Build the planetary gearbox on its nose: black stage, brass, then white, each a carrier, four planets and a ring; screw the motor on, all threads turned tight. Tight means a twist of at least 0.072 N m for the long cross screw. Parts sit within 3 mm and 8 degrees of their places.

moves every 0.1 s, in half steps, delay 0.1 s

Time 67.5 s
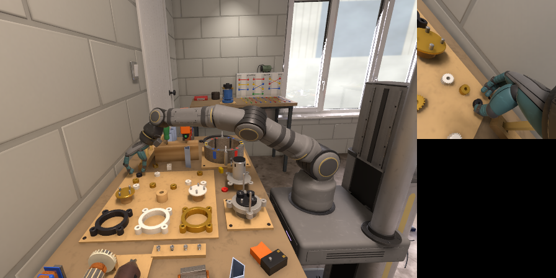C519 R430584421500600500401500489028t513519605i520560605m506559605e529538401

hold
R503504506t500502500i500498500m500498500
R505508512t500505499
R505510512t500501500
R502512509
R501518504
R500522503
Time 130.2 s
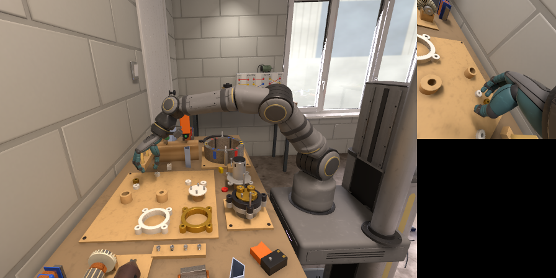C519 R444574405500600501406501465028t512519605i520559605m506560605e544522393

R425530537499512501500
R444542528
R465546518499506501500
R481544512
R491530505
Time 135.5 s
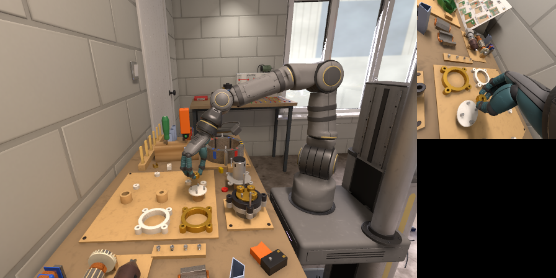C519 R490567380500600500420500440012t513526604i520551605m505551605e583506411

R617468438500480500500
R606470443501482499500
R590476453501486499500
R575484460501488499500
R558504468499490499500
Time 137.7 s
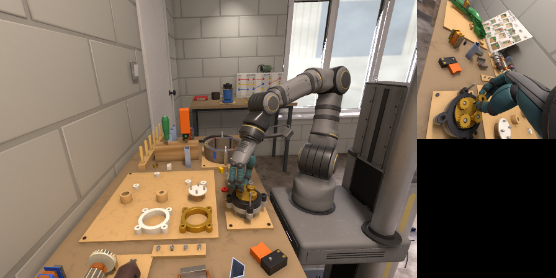C519 R518568364500600500431500428012t513526604i520551605m505551605e600511427

R496520501t502512496i498493498
R499522501
R499524501
R501524501
R501518501
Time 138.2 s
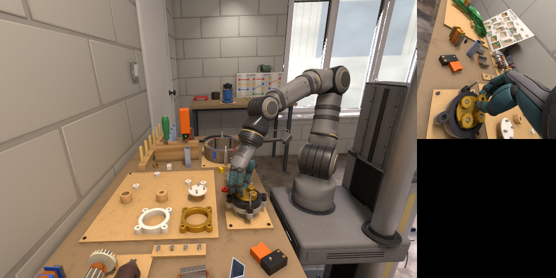C519 R518571364500600500431500428012t513526604i520551605m505551605e599511427

hold
hold
R499502501
hold
hold
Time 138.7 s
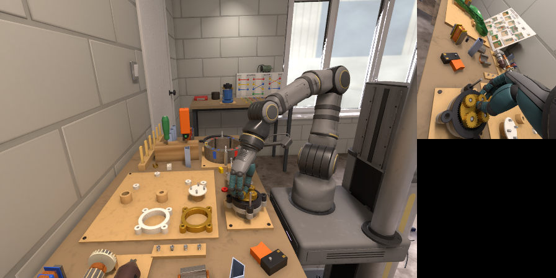C519 R518573364500600500431500428012t513526604i519551606m505551605e599511427

Rt500510497i499495498m500496498
R500502500t500503499i500498499m500498499
Rt500499500i500501500m500501500
Rt500499500i500501500m500501500
Rt500498500i500502500m500502500
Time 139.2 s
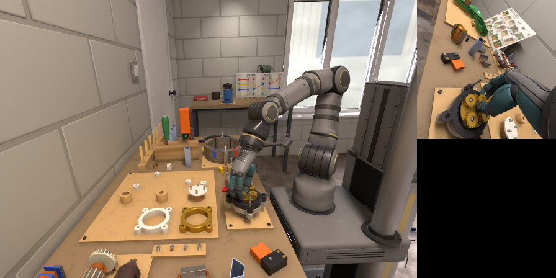C519 R518573364500600500431500428014t513525604i520551605m505551605e599511427

R499498501t500498500i500503500m500502500
R499484501t500495500i500507500m500507500
R496470501500502500500t500490500i500512500m500512500
R489458500500508500500i500511500
R479458498500516500500
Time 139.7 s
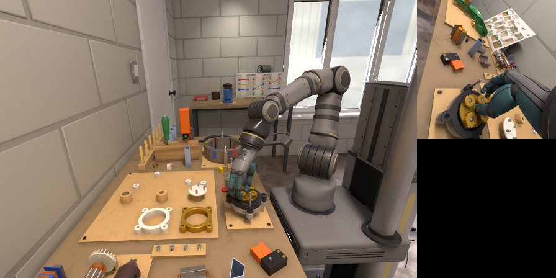C519 R518572364500600500431500428027t513519604i520559605m505559605e599511427

R465470494500526500500
R452486492500536500500
R441502492500542500500
R435512492500546500500
R432518492500548500500
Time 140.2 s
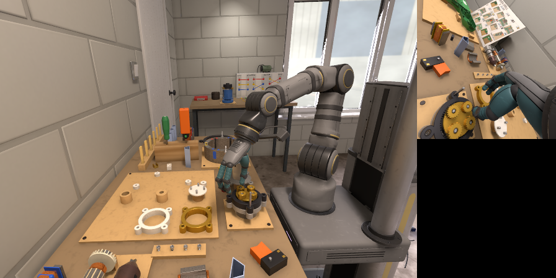C519 R512567363500600500420500441040t513513604i520566605m505565605e598509421

R432518492499548501500
R432520492499548501500
R432520492499548501500
R432522492500550500500
R435526492501548501500
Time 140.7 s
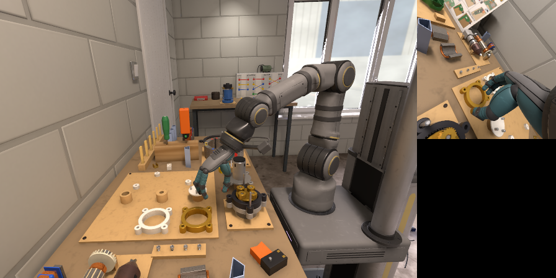C519 R499570362501600500405500469040t513513604i520566605m505566605e590506409

R444534492501544501500
R456544494500538503500
R472546496499526501500
R486542499
R494530500
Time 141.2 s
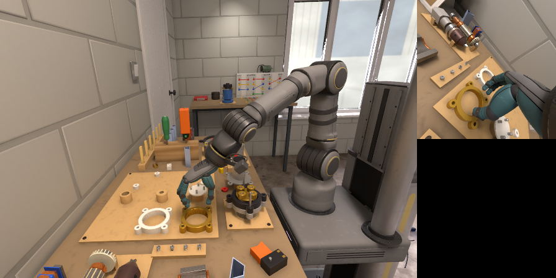C519 R489577360500600500400500496040t513513604i520566605m505566605e580506402

hold
R499506501
hold
hold
hold
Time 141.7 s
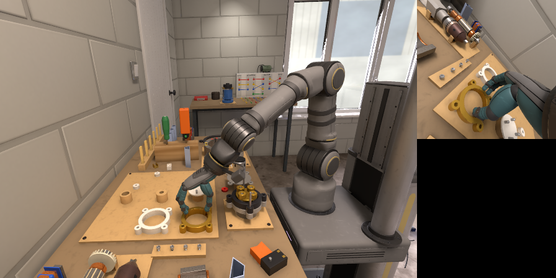C519 R489581360500600500400500499040t513513604i520566605m505566605e578506401

R499502501t500495500i500505500m500505500
R497506503t500489500i500510500m500511500
R497508503500498500500t500484500i500515500m500516500
R497508503t500482499i500517499m500517499
R497508503t500486499i500513499m500514500
R499510501i500508499
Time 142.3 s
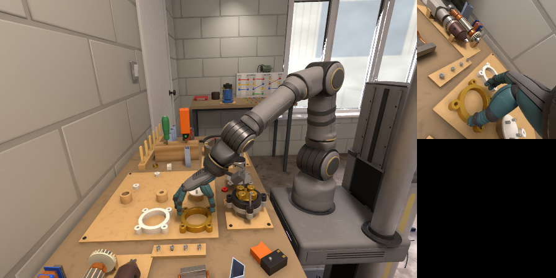C519 R488582360500600500400500498076t513495604i520584605m505584605e577506400

R499510501m500504500
R499510501t500499500
R499510501
R499510501
R499512501
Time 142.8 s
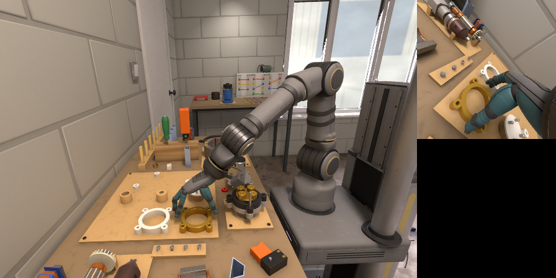C519 R488584360500600500400500498081t512489603i520588605m505590605e577506400

R499514501
R499516501
R499516501
R499512501
R500508500
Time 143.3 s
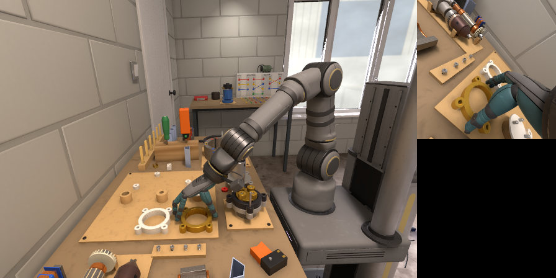C519 R488587360500600500400500498081t512490603i520588605m505590605e576507399

hold
hold
hold
R500500503t500504501i500497501m500497500
R500502503t500506501i500495501m500495500
Ri500495500m500495500
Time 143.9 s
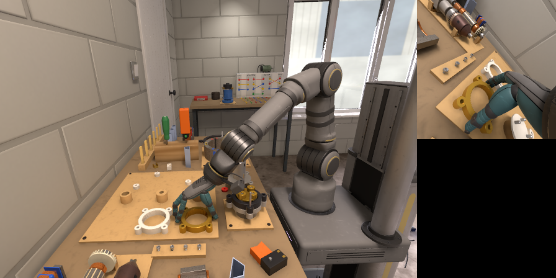C519 R488588360500600500400500498081t512490603i520587605m505589605e575507399

Rt501500500i500501499m500495500
Rt500500501i500503499m500495500
Rm500495500
Ri500502500m500499500
R499498501t500510502i500496501m500496500
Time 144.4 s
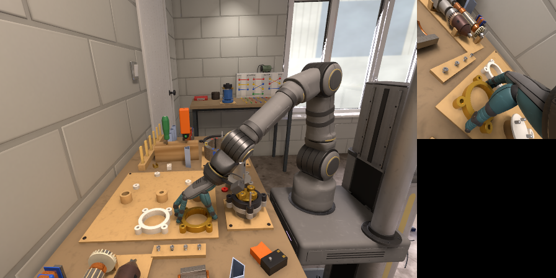C519 R488588360500600500400500498080t513491604i520586605m505583605e575507399

R500480500t500520503i500491502m500491500
R501460501500498500500t501526503i499488503m500486500
R511434503500486500500
R524416508500472500500t500525502i499487502m500484499
R541408511500460500500
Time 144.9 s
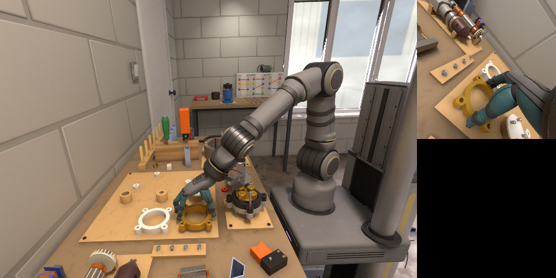C519 R489584360500600500400500496075t513496605i520584606m505582605e577506400

R556414516500452500500
R569422518500450500500i499489502
R578432520500448500500
R583436522499446499500e569514572
R585440522499446499500
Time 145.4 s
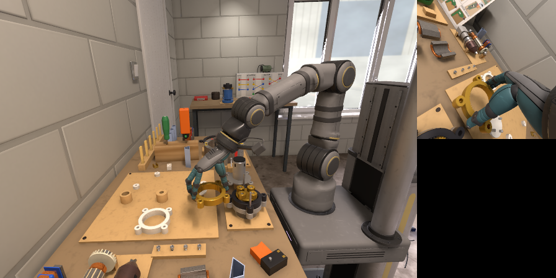C519 R499568363500600501405500468074t513495605i520583606m505581605e591506409

R583440522499448499500
R578444520499450499500
R570452517500456500500
R560464515501462499500
R548486513501472499500
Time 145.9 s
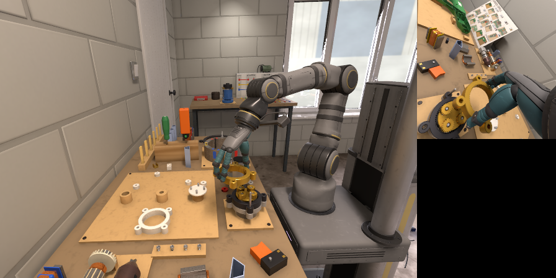C519 R514558366499600500421499438074t513495605i520583606m505581605e602510423

R536506510500480497500
R524524508499488499500
R513532505
R503524503
R500514503
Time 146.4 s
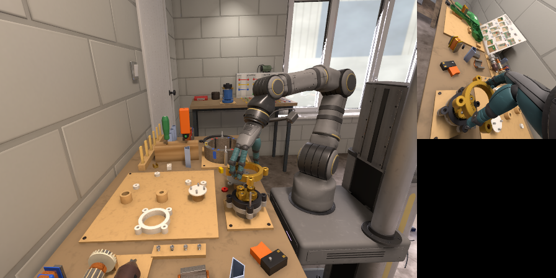C519 R522559368500600500431500428074t513495605i520583606m505581605e605513429

R499504501501500499500
hold
hold
hold
R497504500499500499500
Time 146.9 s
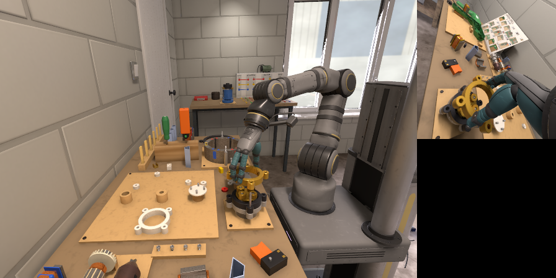C519 R522561368500600500431500428074t513495605i520583606m505581605e605513429

R497510500497498497500t501524502
R497516500496498496500
R497520500
R497522500
R499526501497500500500
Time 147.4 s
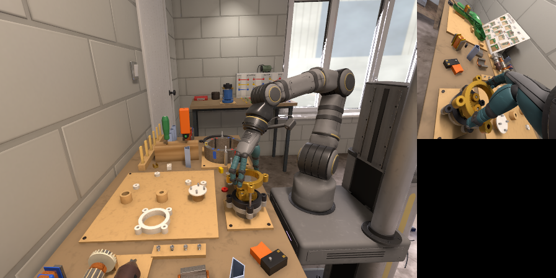C519 R522563368502600499432501427074t513495605i520583606m505581605e604513429

R499536501
R499542501
R499544501
R499540501
R499528501
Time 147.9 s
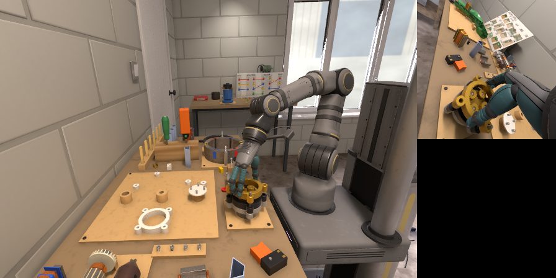C519 R522571368502600498432500427074t513495605i520583606m505581605e604513429

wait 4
Rt500512502i499494501m500492500
R500500500t500501500i500499500m500500501
Rt500499500i500501500m500501500
Rt500499500i500502500m500502500
R499500501t500499500m500502500
Rt500499500m500503500
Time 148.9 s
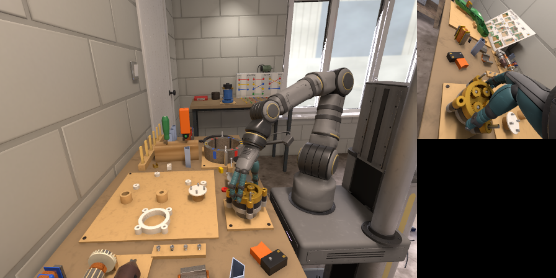C519 R522574368502600498432500427080t513492604i520585606m505584606e603513429

Rt500499500
Rt501499500
hold
hold
hold
Ri500501500
Rt499500500
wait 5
R499492501
R499478501
R494458503500504500500m500501500
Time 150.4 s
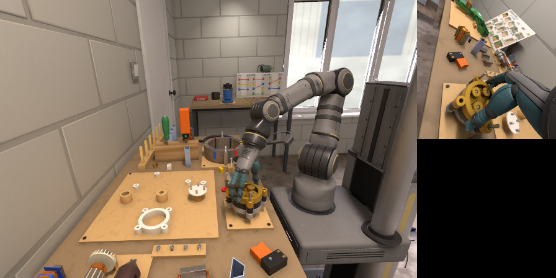C519 R522574368502600498432500427081t513491604i520586605m505586606e603513429

R488440505500512500500t500499500i500501500m500503500
R477434510501522499500i500502500
R461440520501534499500i500502499
R447454528503542500500t500499500i500502499
R435472533501548501500
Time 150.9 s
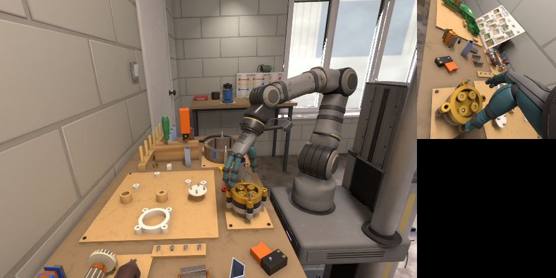C519 R518563370502600498423501436081t513490603i520587605m505589606e605512426

R429486535501550501500
R426496538501550501500i500501500
R425500537501550501500
R425500540501550501500
R426504538501550501500
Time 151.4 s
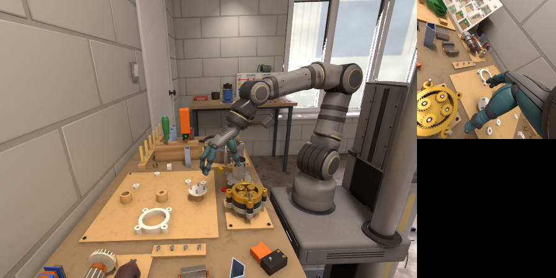C519 R506560376501600499408501461081t513490603i520590604m505589606e601509417

R426510538501550501500
R431524534501550501500
R438538530501550501500
R449552525501542501500
R464564520501530501500
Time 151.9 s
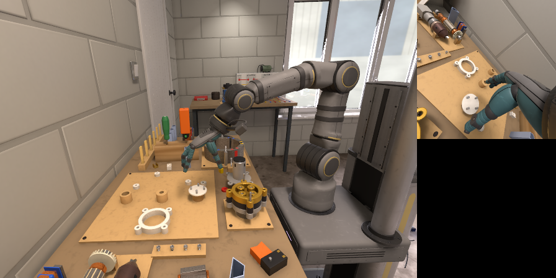C519 R493563382501600499400501493081t513489603i520589604m505589606e593506409

R477566513
R488560508
R496544504
hold
hold
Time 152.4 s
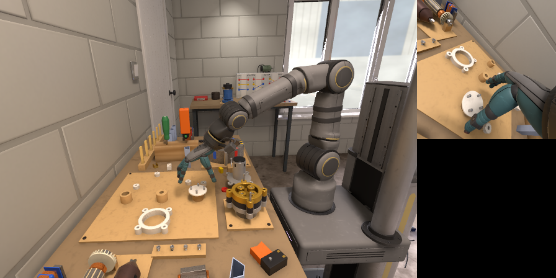C519 R488575385500600500400500507081t513489603i520589604m505589606e587506406

R499504501
hold
hold
hold
R499508501t500505501i500495501m500496499
R497518500
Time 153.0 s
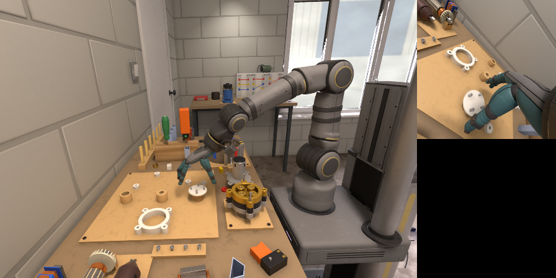C519 R488576385500600500400500506081t513490603i520589604m505589606e586506406

R497526500t500506501i500494501m500496500
R499530501t500506500i500495500m500494500
R500530500t500506500i500495500
R500528500t500505500i500496500m500495500
R500520500t500505500i500496500m500495500
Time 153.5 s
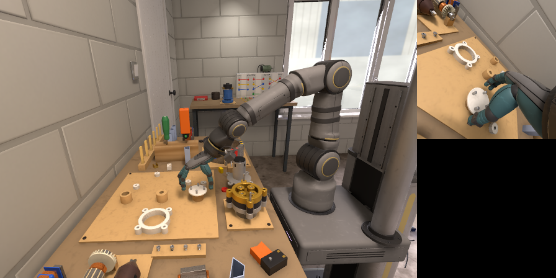C519 R488581385500600500400500506068t513499604i520579605m505580605e585506405

Rt500506500i500496500m500495500
Rt500506500i500496500m500495500
R499502501t500505500i500496500m500495500
Rt500505500i500496500m501495500
Rt500505500i500496500m501495500
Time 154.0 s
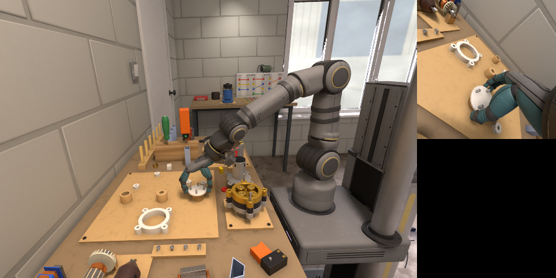C519 R488583385500600500400500506055t513506604i520574605m505574605e584506405

Rt499500500i500495500m501500500
Rt500502500i500499500m500499500
Rt500508500i499498500m499497500
R499496501t501514499i499496500m499494499
R499480501t501515499i499494500m500493499
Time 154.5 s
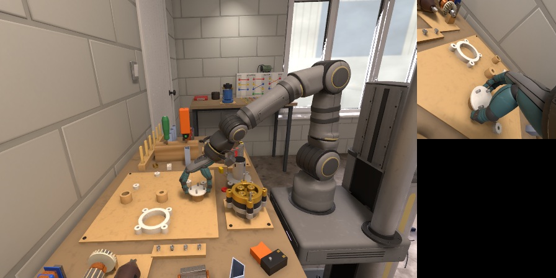C519 R488583385500600500400500506051t513508605i520572605m505572605e584506405

R501460499500498500500i500493500m500492499
R513440493500486500500t501514499
R527432486500472500500
R545436478500458500500
R559448470500450500500
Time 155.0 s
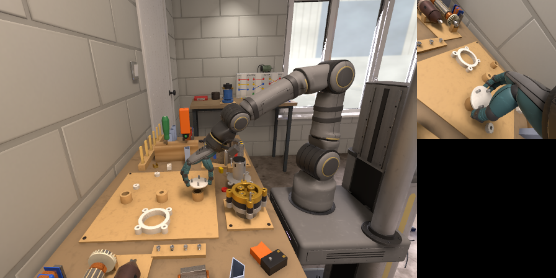C519 R490575384500600500400500499050t513509605i520571606m505571605e588506406

R569458466500446500500e556512549
R575462463499446499500
R575464463499446499500
R575464463500446497500
R574464462501446499500
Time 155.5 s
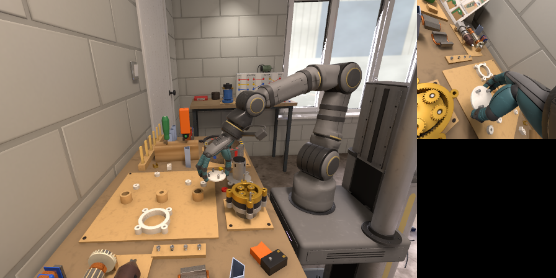C519 R503566377500600500407500464050t513509605i520571606m505571605e599508415

R574464462500446500500
R569468466499450499500
R563476469499454499500
R552494474499462499500
R540514479500470500500
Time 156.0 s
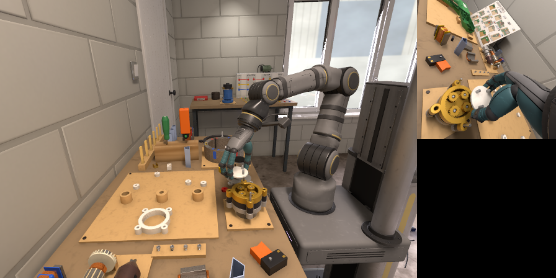C519 R516561371500600500422500438050t513509605i520571606m505571605e605512425

R526530487
R513536493
R504528499
R500518500499498499500
hold
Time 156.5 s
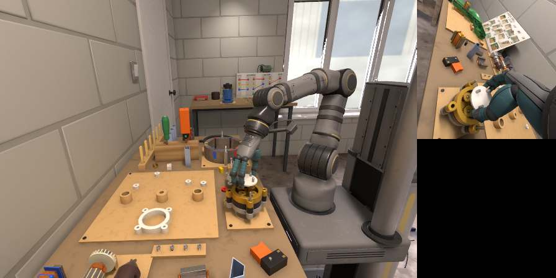C519 R522565368500600500431500428050t513509605i520571606m505571605e605513428

hold
hold
hold
R501504501500504500500
R503510503500506500500
R503516503500508500500
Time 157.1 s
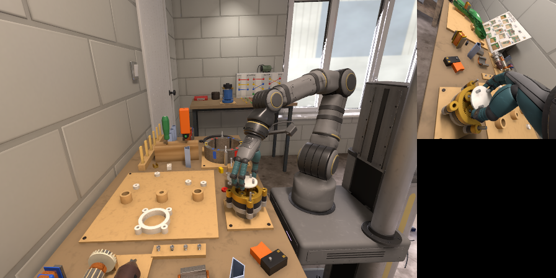C519 R522566368500600500431500428050t513509605i520571606m505571605e605513428

R501518501
R499520501
R499520501
hold
hold
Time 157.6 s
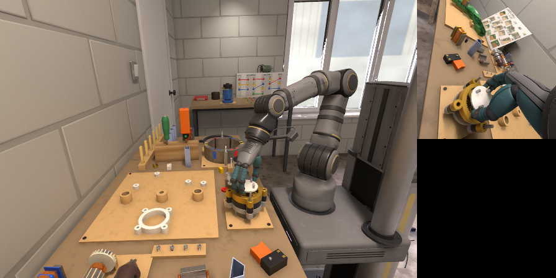C519 R522570368500600500428500430050t513509605i520571606m505571605e606513428

hold
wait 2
Rt500507500i499497500m500496500
Rt500499500i500499500m500499500
Ri500501500m500501500
Rt500499500i500502500m500502500
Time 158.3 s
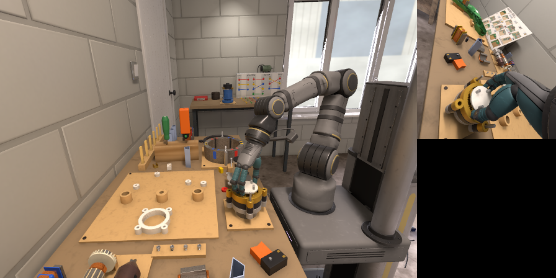C519 R522571368500600500428500430051t513508605i520571606m505572605e606513428

Rt500499500i500503500m500503500
Rt500498500i500503500m500503500
Rt500495500i500504500m500505500
Rm500503500
hold
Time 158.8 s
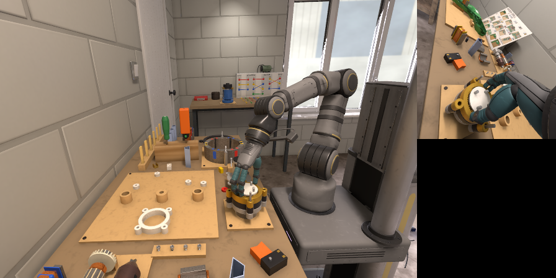C519 R522571368500600500428500430060t513504605i520576606m505577605e606513428

hold
R499492501
R499476501
R493454507
R484436518
R467440538500498500500
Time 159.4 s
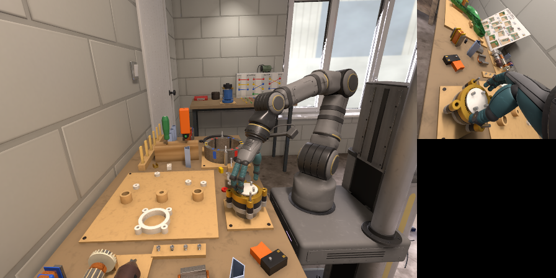C519 R522568368500600500428500430063t513502605i520577606m505577605e606513428

R450464560
R432494579
R420518596500498500500
R411534604e442484496
R408540610501498501500e434484493
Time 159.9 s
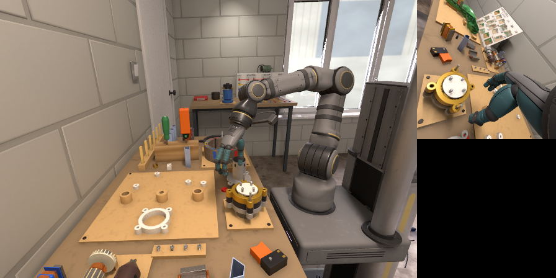C519 R511562381500600499429500429063t513502605i520577606m505577605e602512427

R411540607503498500500e428484487
R418538600503498500500
R430542584
R445548567501498501500
R460554548
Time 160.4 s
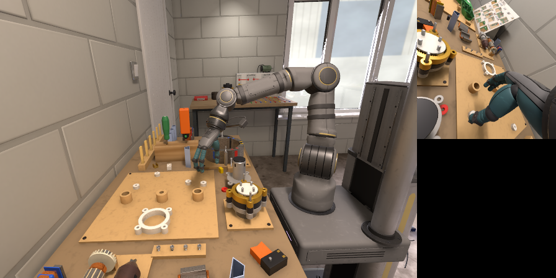C519 R496570399501600500431500428063t513502605i520577606m505577605e589509425

R476552530
R490542515
R495526507
hold
hold
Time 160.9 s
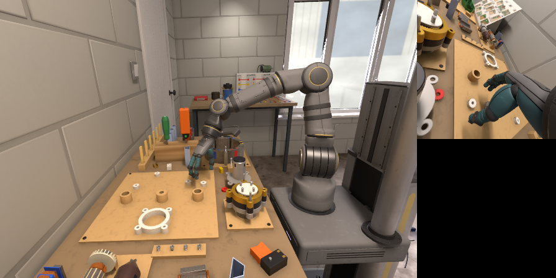C519 R492578404500600500431500427063t513502605i520577606m505577605e582508422

hold
hold
R500504500t500502500i500499500m500497500
R500508500t500507500i500493500m500492500
R499512499t500511500i500489500m500488500
R497512500t500511500i500490500m500488500
